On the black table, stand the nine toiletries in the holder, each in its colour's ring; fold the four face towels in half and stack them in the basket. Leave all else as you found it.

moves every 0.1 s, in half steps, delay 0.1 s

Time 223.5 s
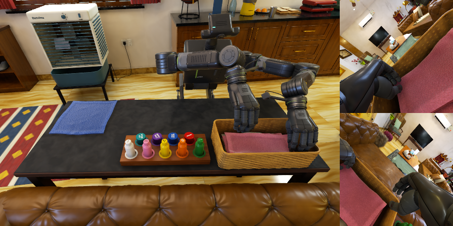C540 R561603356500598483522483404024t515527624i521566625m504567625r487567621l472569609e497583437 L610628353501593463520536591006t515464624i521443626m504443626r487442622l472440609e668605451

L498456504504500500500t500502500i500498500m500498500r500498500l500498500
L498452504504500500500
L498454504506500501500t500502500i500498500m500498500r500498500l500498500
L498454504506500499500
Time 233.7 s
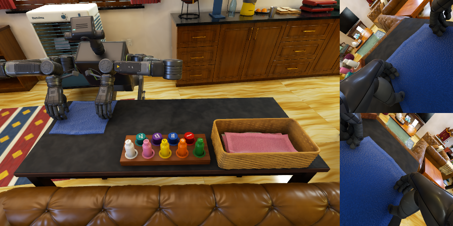C540 R370640419500600499518499402043t515518624i521576625m504576625r487576622l472578609e283596453 L420640419500600500517500599043t515482624i521425626m504424626r487423622l472422609e501595447

hold
Lm501500500
R498510502 Li500499500
hold
R498508502
hold
Ri500501500
Ri500501501 Li499499499
Lm500501500
Rt501502500i500499500m500498500r500498500l500499500 Lt500498500i499502500m500502500r500503500l500502500
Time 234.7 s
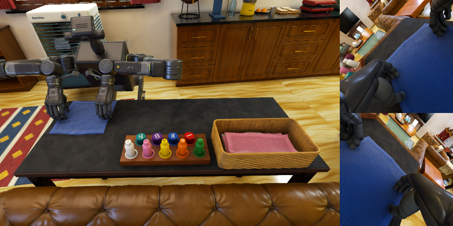C540 R370640419500600499518499402043t515518624i521575626m504576625r487576622l472578609e284596452 L420640419500600499517501599043t515482624i521424625m504424625r487423622l472422609e501595447

Rt501509499i500495499r500493500l500494500 Lt500495500m500501500r500506500l500505500
Rt502519496i500490498m500495499 Lt501481496i500509499m500505499
Rt502526493i500487497m500493498 L498504502t502469491i500515497m500508498
Rt502524493i499487497m501491498r500497500l500497500 Lt503468489i500517496m500511498r500502500l500503500
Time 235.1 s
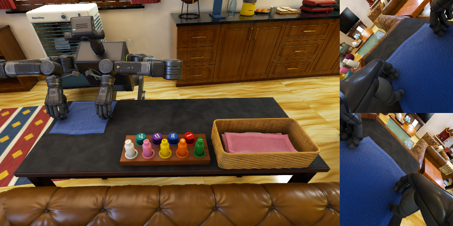C540 R370640419500600499518499402029t516528623i521569625m504574625r487570622l472573609e284596452 L420640419500600500517501599030t516472623i520429625m504425625r487429622l472427609e501595447

Rt501515496i499489498m501491499r500497500l500496500 L498504504t502482494i500513497m500510498r500504500l500504500
Rt500503501i500494500m500494500r500496500l500495500 L498504504t500498501i500505500m500507500r500506500l500506500
R495506506t499496503i500497500r500495500l500495500 Lt499505503i500503500r500506500l500506500
R496508504t499494503i500498500m500496500r500495500l500495500 L498506502t499507504i500503500m500502501r500506500l500506500
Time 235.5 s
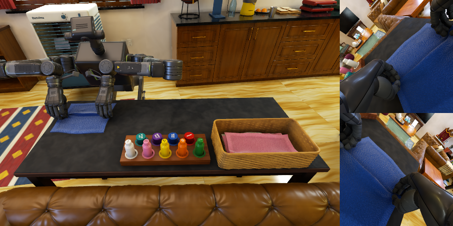C540 R370640419500600499518499402006t517543619i521563624m504567624r487566622l472568609e284596452 L420640419500600500517500599002t517454618i521438624m504435623r487434622l472432609e501595447

R496510504t499493503r500495500l500495500 Lt499509504i500501500
Rt499493502i500499500m500498500 Lt499508503i500500501m500501501r500503500l501503500
Rt499494502 Lt499506502i500499501
Ri500500501m500498500 L498508504t499505502l500501500
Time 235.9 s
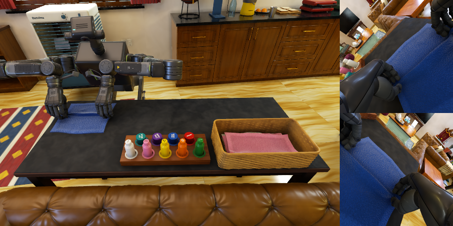C540 R370640418500600499518499402012t516537622i521562624m504566625r487560622l472562609e283596453 L420640419500600499517501599010t516462622i521439624m504436624r487439622l473437609e501595447

Rt500495502i500501501m500499501r500501500l500501500 Lt500505502i500498501m500499501r500499500l500499500
Rt500492502i500504501m500501501r500505500l500505500 L498508504t500508502i500495501m500497501r500495500l500495500
Rt500490501i500506500m500502500r500508500l500508500 Lt500510502i500493501m500496501r500492500l500492500
Rm500502500r500507500l501507500 L498506504t500510501m500496501l500493500
Rt499490501i500506501m500502500 Lt500511501i501493501m500496501
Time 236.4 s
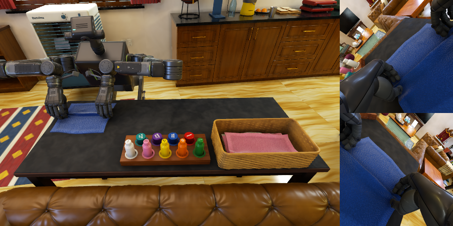C540 R370640419500600499518499402019t516532623i521564624m504567625r487566622l472568610e283596453 L420640419500600499517501599016t515467623i520437625m504435624r487434622l473432609e501595447

Rt499490502i500506502m500502501 Lt500511501i501493501m500496501
Rt499490502m500503501 Lt499509501i501493501m500496501
Rt500495502i500502501m500500501r500498500l500498500 Lt500503501i500498501m500499501r500502500l500502500
R496508502t500504499i500499499m500499500r500494500l500494500 L496506500t500494499i500502500m500500501r500506500l500506500
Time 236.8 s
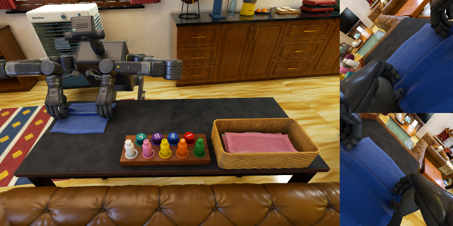C540 R370640419500600499518499402023t515529624i521566625m504567625r487569622l473570609e283596453 L420640419500600500517501599026t515474624i521433625m504433624r487432622l473429609e501595447

Rt501514496i500493498m500497499 Lt501482495i500508498m500503499
Rt502520494i500490498m500495499r500496500 Lt503472490i499513496m500506498
Rt502519493i500490497m500494498 Lt503475491i499514496m500507498l500502500
Rt503520491i499486495m500492498r500498500l500498500 Lt502483492i499512496m501507498r500502500l500502500
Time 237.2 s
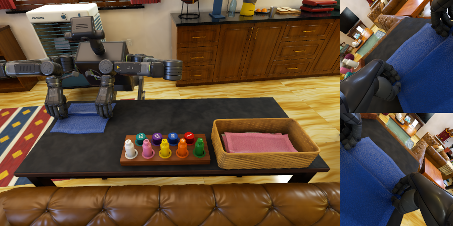C540 R370640418500600499518499402007t516542620i521562624m504565624r487562622l473565610e283596453 L420641419500600500517500599003t516456619i521439623m504437624r487437622l473435609e501595447

R497508506t502518492i499486495m500492498r500498500l500497500 Lt502484493i500513496m501506499r500503500l500503500
Rt502518492i499486495 Lt502483492i500515495m500506499r500503500l500503500
R498510504t502518491i499484495m500493498r500498500l500498500 L498506502r500503500l500503500
Rt502517492m500492498r500497500l500498500 L498508502t501485493i499515495m500506498r500503500l500503500
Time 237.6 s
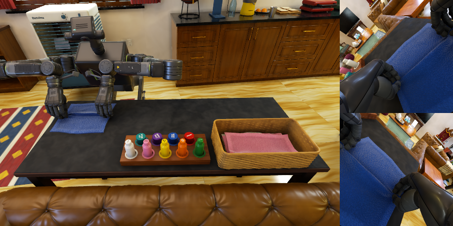C540 R370640419500600499518499402002t516545620i521562624m504563624r487560622l473562610e283596453 L420640419500600499517501599000t517455620i521439624m504440624r487441622l472439609e501595447

Rt502515493i500485495m500493498l500498500 Lt501489496i499513497m500505499
Rt502512495i500487496r500498500l500498500 Lt500492497i500511497m500503499l500502500
Rt502513494i500486496r500498500l500498500 Lt501490496i500512496m500504499r500502500l500502500
Rt503520490i499482494m501492497 Lt502484493i500515495m501506498
R496510504t503521489i499482493m501491497 Lt502481491i499517494m501507498
Rt503522489i499482493r500499500l500499500 L498506504t502479489i499518493m500508497l500501500
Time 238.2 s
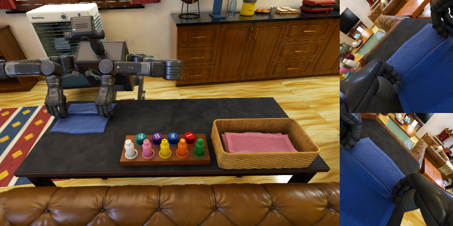C540 R370640418500600499518499402001t516544621i520561625m504561624r487556622l473558610e283596452 L420640419500600499517501599000t517455621i521440625m504442624r487445622l472443609e501595447

Ri500481493m500491497 Lt502478489i499519493m500508497r500501500
Rr500499500l500499500 Lt503477488l500501500
R498508504t503523488r500499500 Li500520492m501508497r500502500l500501500
Ri498481492m501491496r500498500l500499500 Lt503477488m501509497l500502500
Rl500499500 Li499521492
Ri497480492 Lt502476487m500509496r500501500
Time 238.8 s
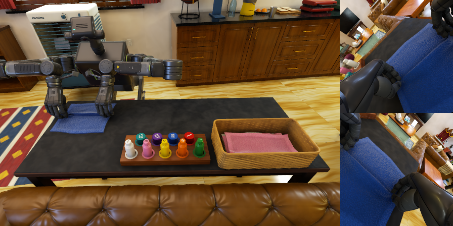C540 R370640418500600499517499402000t517545621i523560625m504560625r487555622l472557610e283596453 L420640419500600499517501599000t517455621i522440626m505442625r487447622l472445609e501595447

Rm500491496
Lm500509496r500501500l500501500
Rl500499500 Lt503475487
R498506504t503524487m501491496 L500506502
R496502504 L500502502i500522491
R496498504 L500496502m501510496
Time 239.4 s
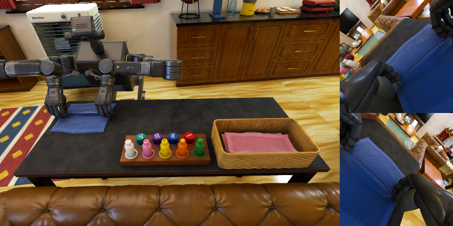C540 R370640419500600499518499402000t516545621i522560625m504559625r487554622l472556610e283596452 L419640419499600499517501599000t516455621i520440626m503443625r487448622l472446609e501595447

R498492504 L500490502r500501500
R498484504r500499500 L500482502
R498478502 L498478502l500501500
R496474500 L496474500t503475486
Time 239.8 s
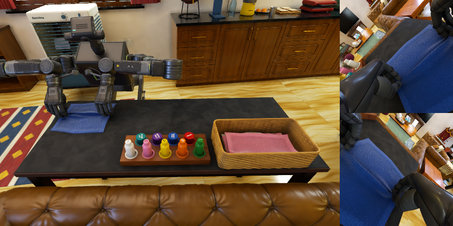C540 R370638419500600500518500402000t516545621i522560626m504559625r487554622l472555609e284595453 L420638419500600500517500599000t517455622i520439626m503444625r487449622l472446609e501594447

R498472498 L496472498
R498468498m500491497 L498466498
R498466498 L498464498
R498464496i498479492m500491496 L498462496
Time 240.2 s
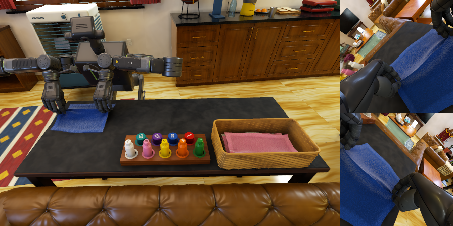C540 R370632418500600500518500402000t516545621i522560626m504559625r487553622l472555609e284593453 L420632419500600500517500599000t517455621i520440626m503444625r487449622l472447609e501591448

R498464496t503525487l500499500 L496462496
R498460496m501491496 L497462494
R498462496m501491496r500499500 L498462496
R499462494i500478491 L498460496e512488517
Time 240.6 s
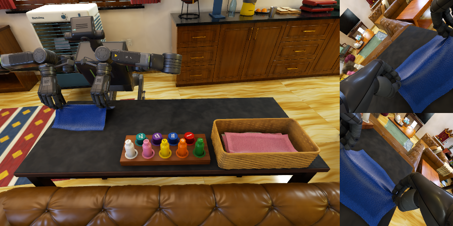C540 R370624418500600500518500402000t515545621i520560626m504558625r487553622l472555609e285590454 L420624418500600500517500599000t517455621i520440626m503444625r487449622l472447609e500588448

R498462496t504526486m501490496l500499500 L498460496e510486517
R498462496 L496462496
R496464496r500499500 L497464494
R499460494m500489495 L497460494
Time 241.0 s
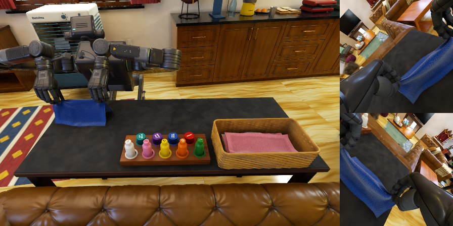C540 R370616416500600500518500402000t516545622i525556625m505558625r487552622l472554609e286586454 L420616417500600500517500599000t517455621i521440626m503444625r487449622l472447609e499584450

R498460496e527472490 L499460494
R498462496t503527486e527470492 L498460496
R499464494l500499500 L499462494
R499462492 L499460492
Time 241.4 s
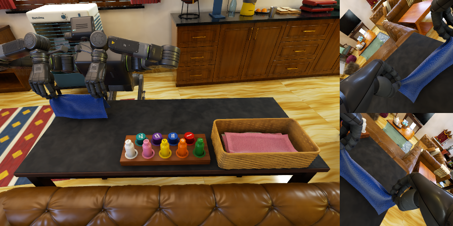C540 R370608415500600500518500402000t516545622i526556625m504558625r487551622l472554609e288583454 L420608415500600500517500599000t517455621i521440626m503444625r487449622l472447609e497581450

R499462492r500499500 L499462492
R499462490i494482492m501488495 L499462490
R499462490 L499462490e509490513
R499464490 L499464490
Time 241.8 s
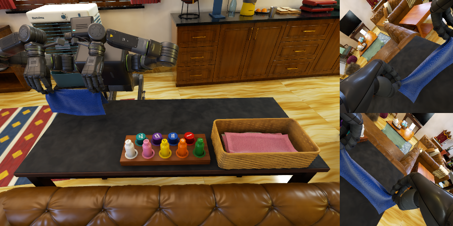C540 R370600413500600500518500402000t515545622i524556625m504558626r487551622l472553609e290579454 L420600413500600500517500599000t517455621i521440626m503444625r487449622l472447609e495578450

R499464492i499479491 L499464490
R497468492t506526486 L499466490
R499472492 L499468492
R499474492l500499500 L499472494
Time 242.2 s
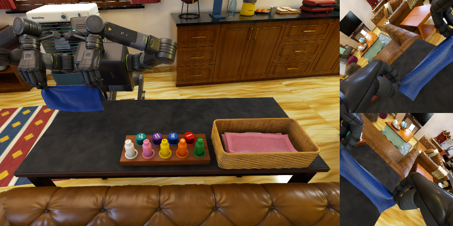C540 R371593411500600500518500402000t512547621i517558626m503558626r487550622l472553609e293577454 L420593411500600500517500599000t517455621i521439626m503444625r487449622l472447609e493574451

R499476494 L498478496
R498482496 L498482496
R498486498 L498484496
R498488498 L498486496
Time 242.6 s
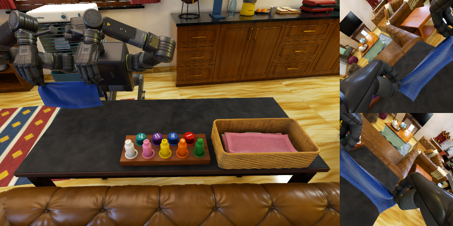C540 R371588409500600500518500402000t513547621i518558626m503558626r487550622l472552609e295575453 L421588409500600500517500599000t517455621i521439626m503444625r487449622l472447609e491573451

R496492500 L498490498
R496496500
hold
hold
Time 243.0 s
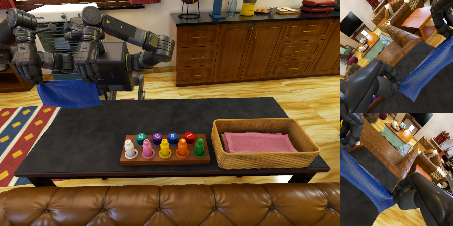C540 R371586409500600500518500402000t513547621i518558626m503558626r487550622l472552609e295574453 L421586409500600500517500599000t517455621i521439626m503444625r487449622l472447609e491572451

R498502502
hold
hold
hold
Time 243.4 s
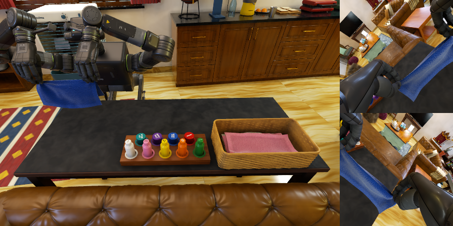C540 R371586408500600500518500402000t513547621i518558626m503558626r487550622l472552609e295574453 L421586409500600500517500599000t517455621i521439626m503444625r487449622l472447609e491572451

R498502504
hold
hold
hold
